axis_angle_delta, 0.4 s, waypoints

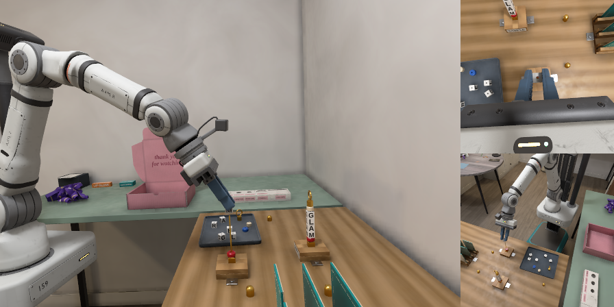R 689 -59 157, 52 8 -85, 15 -99 0, 15. Camera 802 -620 329, -18 98 -11, 98 17 -6

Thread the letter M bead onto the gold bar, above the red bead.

position: 0.0 0.1 -2.2; gripper: 0.0
